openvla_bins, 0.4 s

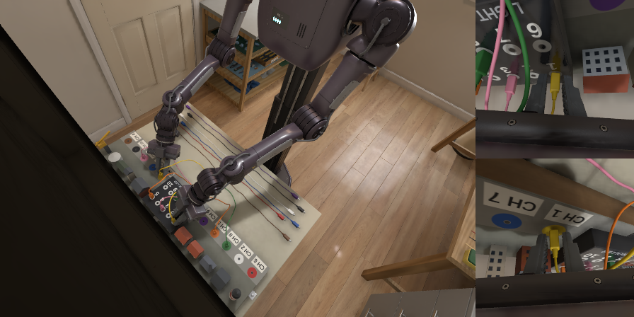R -299 54 884, -21 92 32, 97 23 -3, 19. L -209 205 766, -61 65 45, 48 76 -44, 19. Base. Camera 1661, 10 -54 -84

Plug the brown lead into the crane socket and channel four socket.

130 118 123 128 128 128 44 134 122 123 128 128 128 44 128 128 128
